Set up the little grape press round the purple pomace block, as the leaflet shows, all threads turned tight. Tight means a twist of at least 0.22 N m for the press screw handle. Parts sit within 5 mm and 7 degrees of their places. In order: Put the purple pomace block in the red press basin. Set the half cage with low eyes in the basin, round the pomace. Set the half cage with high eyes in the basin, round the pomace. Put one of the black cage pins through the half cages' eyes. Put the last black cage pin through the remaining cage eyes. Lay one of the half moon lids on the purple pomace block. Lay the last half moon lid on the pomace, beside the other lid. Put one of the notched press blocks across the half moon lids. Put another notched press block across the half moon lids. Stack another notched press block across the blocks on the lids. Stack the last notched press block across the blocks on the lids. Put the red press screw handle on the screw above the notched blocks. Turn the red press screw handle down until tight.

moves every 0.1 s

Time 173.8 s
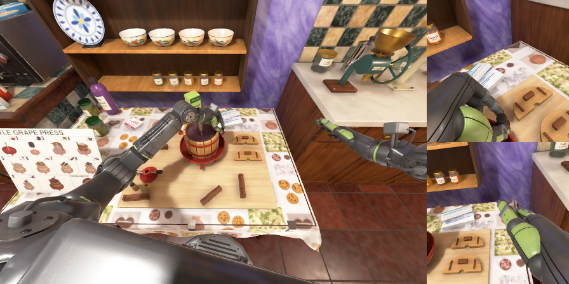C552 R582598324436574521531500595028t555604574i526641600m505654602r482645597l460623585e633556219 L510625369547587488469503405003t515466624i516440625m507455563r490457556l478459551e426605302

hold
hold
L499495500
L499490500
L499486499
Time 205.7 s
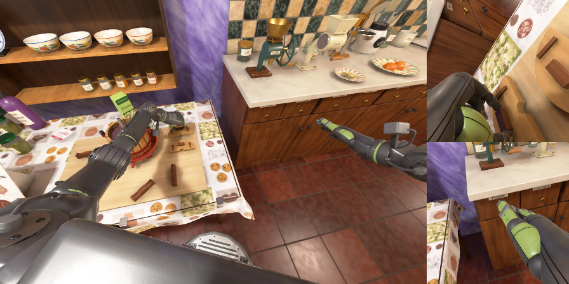C552 R582598324436574521531500595028t555604574i526641600m505654602r482645597l460623585e634556219 L452654399494594534402501480017t515476624i515431625m506456568r490460561l479460555e423597308

L495457497
L491451496m500500497r500499497l500499498
L486449495
L480449494m500500497r499499498l500499498
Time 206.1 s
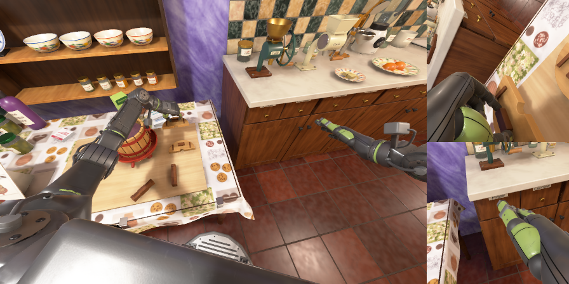C552 R582598324436574521531500595028t555604574i526641600m505654602r482645597l460623585e634556219 L448634398493594534402500480017t515476624i515431625m506456565r490459558l479460553e415593307

L475452493
L470455492e478480499
L467459492500501500500m500499499r500499499l500499499
L463462493
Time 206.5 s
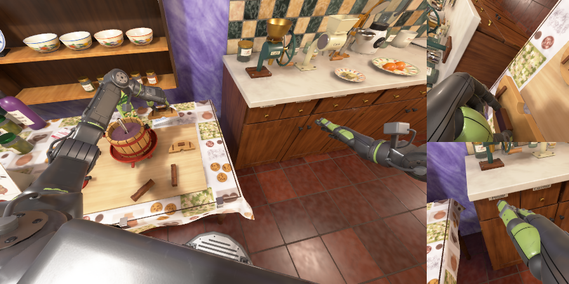C552 R582598324436574521531500595028t555604574i526641600m505654602r482645597l460623585e634556219 L436615396494594534402500480018t515476624i515431625m506456563r490458557l478459551e406585306

L459467495
L455472500
L453481503
L452495501
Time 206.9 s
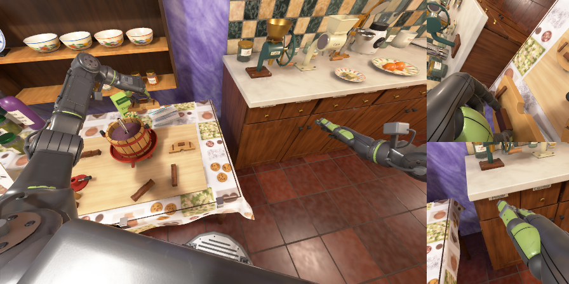C552 R582598324436574521531500595028t555604574i526641600m505654602r482645597l460623585e634556219 L417604396494594534402501481018t515476624i515431625m506455562r490458556l478458551e401577307

L454510495
L458517483
L464518473500499500500
L475514473
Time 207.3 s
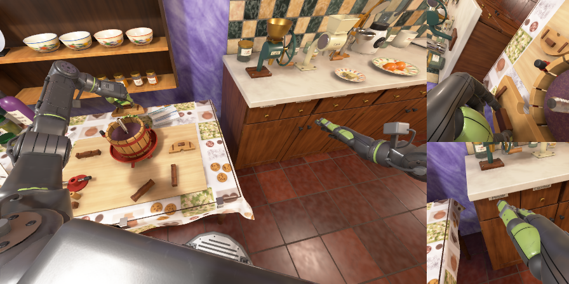C552 R582598324436574521531500595028t555604574i526641600m505654602r482645597l460623585e634556219 L399610389494594534402501480018t515476624i515431625m506455562r490458556l478458551e395576301

L485509480
L494504490
hold
hold
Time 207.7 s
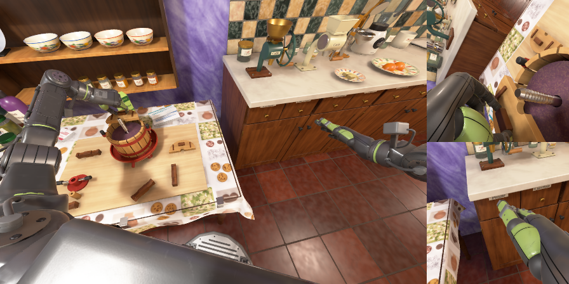C552 R582598324436574521531500595028t555604574i526641600m505654602r482645597l460623585e634556219 L395613385494594534402501480018t515476624i515431625m506455562r490458556l478458551e392578297

hold
hold
hold
L500499498
L501499498
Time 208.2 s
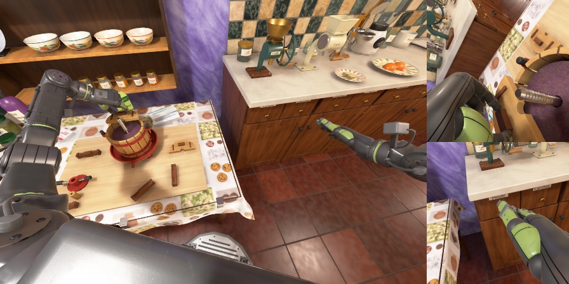C552 R582598324436574521531500595028t555604574i526641600m505654602r482645597l460623585e634556219 L395613385494594534402501480018t515476624i515431625m506455562r490458556l478458551e392578297

hold
hold
hold
L501500494
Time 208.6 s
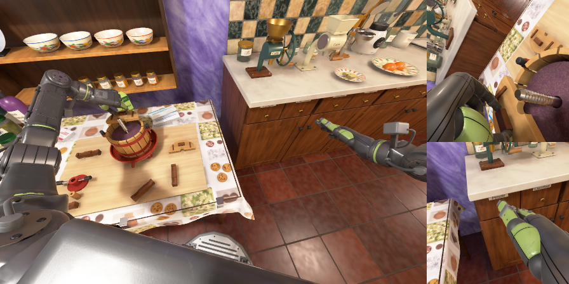C552 R582598324436574521531500595028t555604574i526641600m505654602r482645597l460623585e634556219 L395613384494594534402501480018t515476624i515431625m506455562r490458556l478458551e392579296

L503502490500501500500
L504502488
L504502488499501500500
L503503490
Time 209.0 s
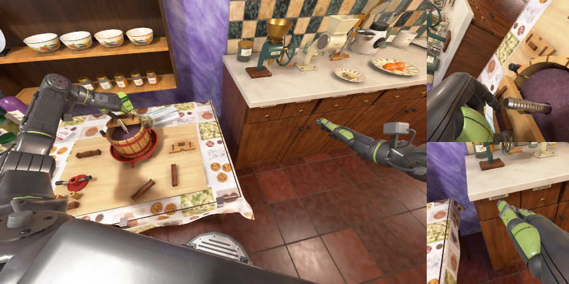C552 R582598324436574521531500595028t555604574i526641600m505654602r482645597l460623585e634556219 L396615380494594533402501481018t515476624i515431625m506455562r490458556l478458551e389581292

L502505493
L501507496
L501508498
L501508499
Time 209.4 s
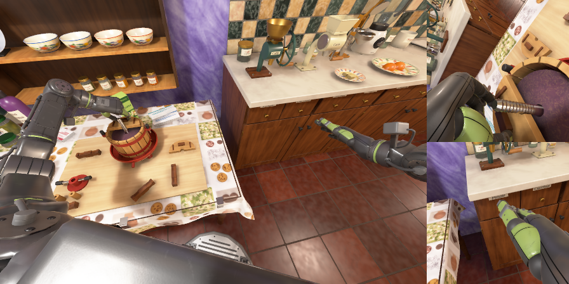C552 R582598324436574521531500595028t555604574i526641600m505654602r482645597l460623585e634556219 L397619379494594533402501481018t515476624i515431625m506455562r490458556l478458551e388582290

L500507500
L500508500
L500509499
L500508498
